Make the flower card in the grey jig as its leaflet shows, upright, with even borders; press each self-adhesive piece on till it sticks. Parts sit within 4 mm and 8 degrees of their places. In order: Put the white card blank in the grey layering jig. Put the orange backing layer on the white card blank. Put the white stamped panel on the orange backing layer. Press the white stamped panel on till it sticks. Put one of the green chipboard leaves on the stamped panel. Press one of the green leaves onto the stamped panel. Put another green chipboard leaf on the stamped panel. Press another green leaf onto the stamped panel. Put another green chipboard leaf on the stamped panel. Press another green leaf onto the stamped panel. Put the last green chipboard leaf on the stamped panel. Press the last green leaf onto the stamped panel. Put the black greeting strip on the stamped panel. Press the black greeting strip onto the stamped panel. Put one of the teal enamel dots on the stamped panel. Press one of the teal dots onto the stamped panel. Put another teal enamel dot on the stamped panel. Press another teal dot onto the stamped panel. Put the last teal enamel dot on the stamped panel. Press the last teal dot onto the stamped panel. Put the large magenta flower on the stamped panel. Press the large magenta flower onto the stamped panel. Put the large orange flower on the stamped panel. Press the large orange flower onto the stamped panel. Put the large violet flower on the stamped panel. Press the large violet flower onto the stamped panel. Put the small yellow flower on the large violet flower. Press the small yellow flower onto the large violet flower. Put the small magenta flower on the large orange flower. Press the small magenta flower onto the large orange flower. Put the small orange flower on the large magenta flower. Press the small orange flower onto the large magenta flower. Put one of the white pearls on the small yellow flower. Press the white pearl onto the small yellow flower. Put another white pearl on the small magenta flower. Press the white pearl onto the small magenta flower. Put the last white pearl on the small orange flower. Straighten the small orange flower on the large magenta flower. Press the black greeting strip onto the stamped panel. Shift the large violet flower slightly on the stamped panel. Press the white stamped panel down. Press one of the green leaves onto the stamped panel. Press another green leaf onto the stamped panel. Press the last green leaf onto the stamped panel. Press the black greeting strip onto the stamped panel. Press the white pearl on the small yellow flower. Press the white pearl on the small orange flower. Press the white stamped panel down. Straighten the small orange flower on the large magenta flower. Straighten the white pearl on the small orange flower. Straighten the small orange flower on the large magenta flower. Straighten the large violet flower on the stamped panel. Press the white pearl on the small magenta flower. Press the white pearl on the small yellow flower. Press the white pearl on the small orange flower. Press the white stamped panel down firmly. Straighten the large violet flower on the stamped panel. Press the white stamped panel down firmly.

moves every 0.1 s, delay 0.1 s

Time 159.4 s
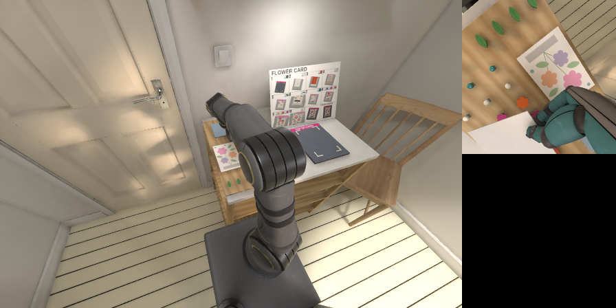C550 R521613378579547539451587493000t512534604i515542605m504543605e521546293 E482550

R570501485499499500500
R571502488499498500500
R572502492
R572503496500497499500t503519491m500494496
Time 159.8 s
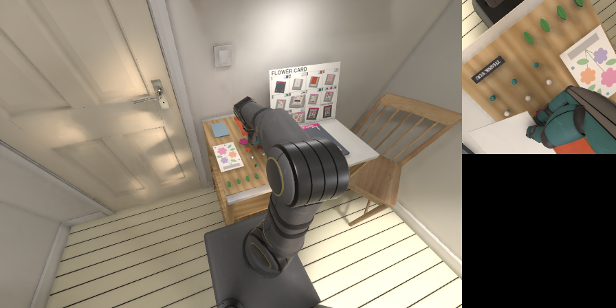C550 R543614373578548540451587492000t512534604i515542605m504543605e530544285 E482550

R572503500500497499500
R572503503500496499500
R572503505500496500500
R572503507500495500500
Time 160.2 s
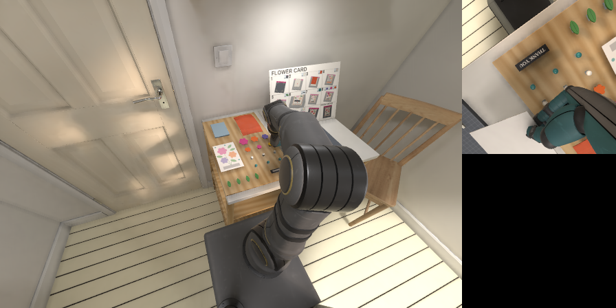C550 R566615372577548542451587490000t512534604i515542605m504543604e534544284 E482550

R572504508500495500500
R571505508501495499500e496508535
R565510509501496499500e499511539
R557516509501497499500
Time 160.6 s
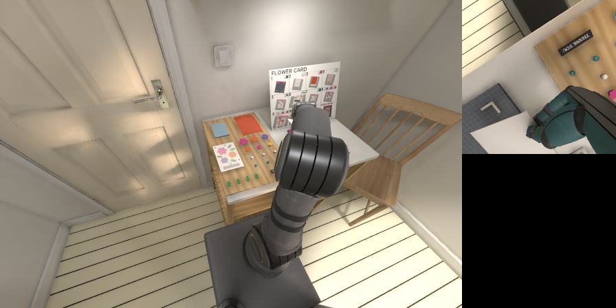C550 R588616374574549546451586487000t512534604i515542605m504543604e533545292 E482550

R547522509
R536526509
R523521506
R512513504500499500500
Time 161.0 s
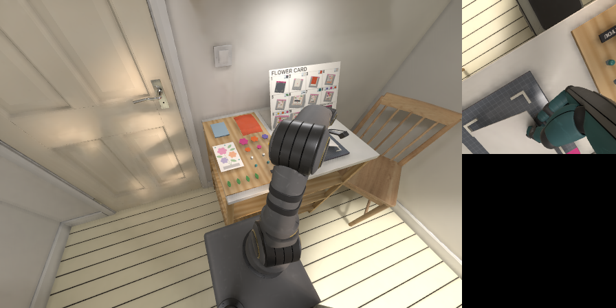C550 R605622377574548548452587487000t512534604i515542605m504543604e534549304 E482550

hold
hold
hold
hold
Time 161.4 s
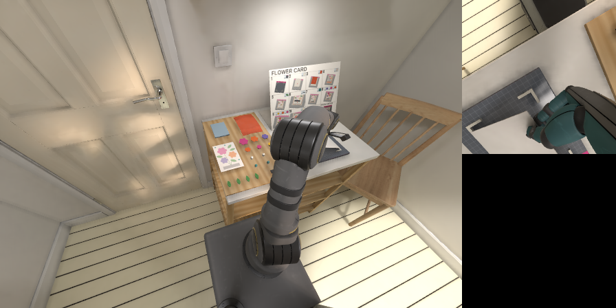C550 R608625378573548549452587486000t512534604i515542605m504543604e536551307 E482550

hold
hold
R499500500t503519492m500495498
R498499500
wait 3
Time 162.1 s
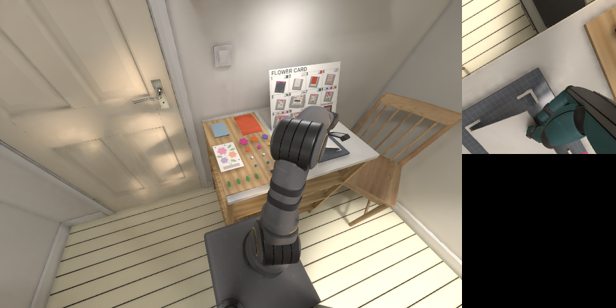C550 R607625378573548549452587486000t512534604i515542605m504543605e536551307 E482550

hold
R501503501499501500500
R501506501
hold
hold
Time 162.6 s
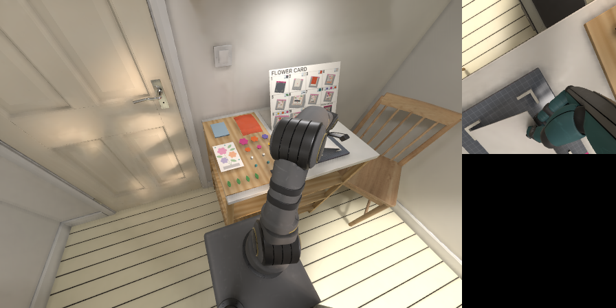C550 R607626378573548548452587486000t512534604i515542605m504543605e536551307 E482550

hold
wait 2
R501500500499501499500
hold
R501502500
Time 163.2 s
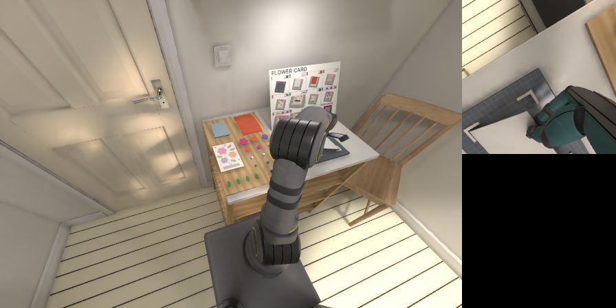C550 R608627378574548547452587486000t512534604i515542605m504543605e536551308 E482550

R501503499
R500505500500500499500
R500506500
hold
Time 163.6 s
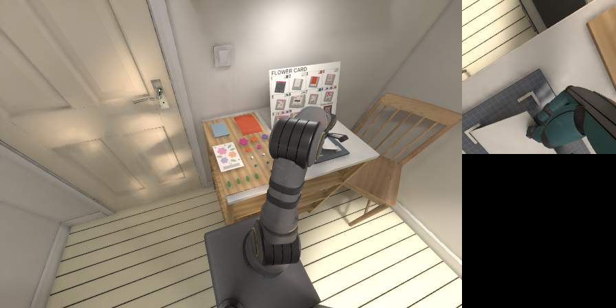C550 R608627377574548547453587486000t512534604i515542605m504543605e536552309 E482550

R500502500500500499500
R500501500
hold
hold
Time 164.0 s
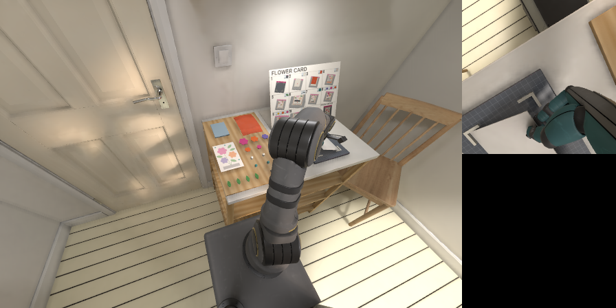C550 R608629377575547547454587486000t512534604i515542605m504543605e535552309 E482550

R500503500499500503500
R499506500498500506500
R499508500498500508500
R498509501497500509500
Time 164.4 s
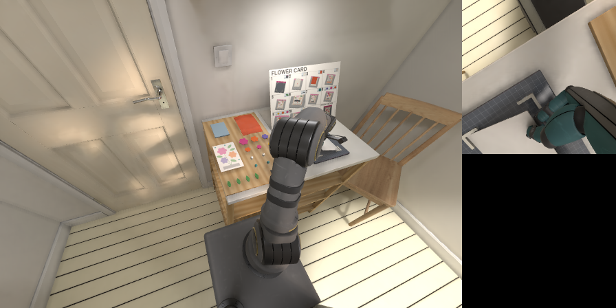C550 R608630377573550546451586485000t512534604i515542605m504543605e536552309 E482550

R498510500497500509500
R498509501497500509500t502515494i501489495m500496498
R500507500498500507500t501505498i501496498m500498499
R501502501t500499500i499500500m500500499
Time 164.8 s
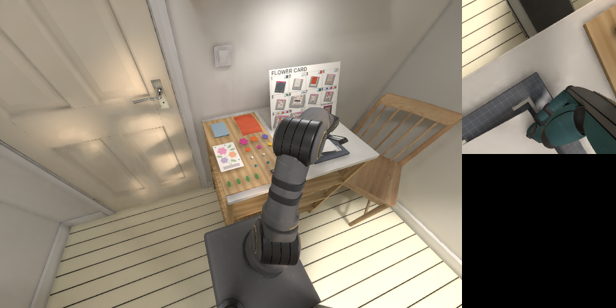C550 R607633377568558544443580482000t512534604i516542605m503544605e539554311 E482550

R503499501498500507500t500499500i499501500m500501500
R504497501497500511500i499500500
R505497502495500514500t500499500i500500499
R505497502495500516500t501498500i500501499m500502499
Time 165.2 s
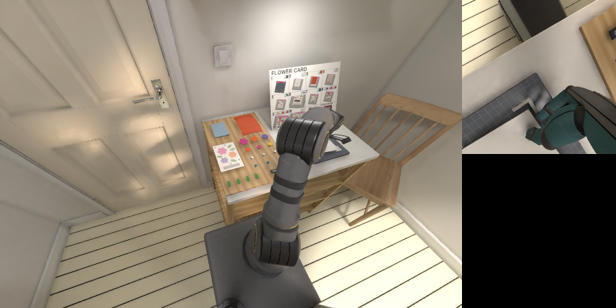C550 R607633377563565543436575480001t511532604i515545606m503546606e541555313 E482550

R506497502495500516500t501491500i500513500m500510500
R506498502495500516500t501496500i501507499m500505499
R506498502495500516500t501492500i502510499m500507500
R505499502494500517500t500497500i502502500m500502500
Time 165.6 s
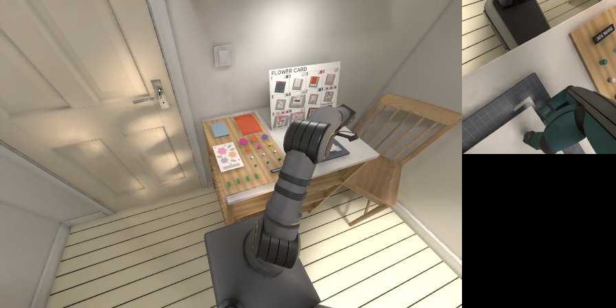C550 R609633378551577539425562477013t512526604i516552605m503552605e547559317 E482550

R506499502495500517500t500492500i501507500m500507500
R506500502495500516500t500493500i501507501m500508500
hold
R502500501498500506500
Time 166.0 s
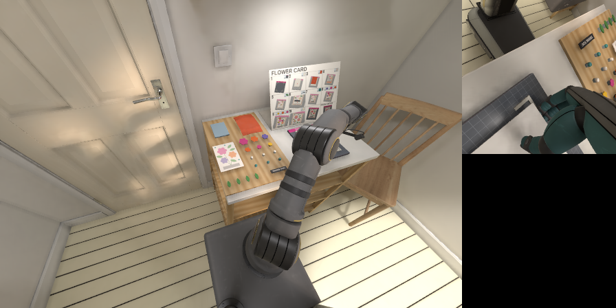C550 R610633378536587534415546474028t512519604i517560605m503559605e555566321 E482550

hold
hold
hold
hold
R500500500499500504500
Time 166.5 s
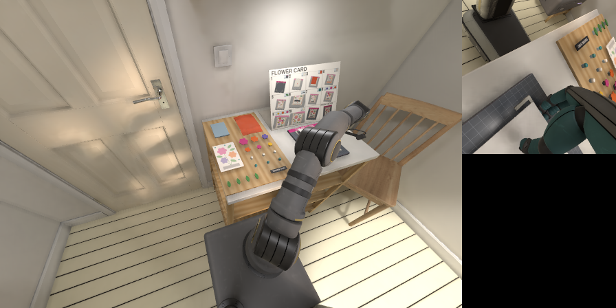C550 R610633378533588533414542473032t512517604i518562605m503562605e558569322 E482550

R501501500497500508500
R501501501496500512500
R501502501496500512500
R499501500497500510500
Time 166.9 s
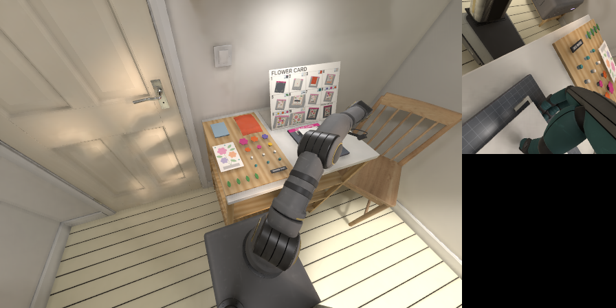C550 R610633378526592530410534472032t512517604i518562605m503562605e561573323 E482550

R497501499
hold
hold
hold
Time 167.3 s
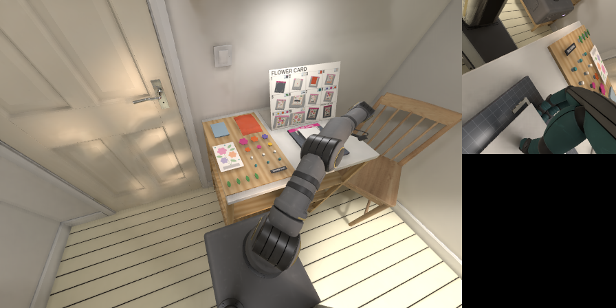C550 R609634378519594529408528472032t512517604i518560605m503562605e565577323 E482550

hold
R498500500i500502500
R496500499
R494499498i500503500
R493499498
R492496498i500504501
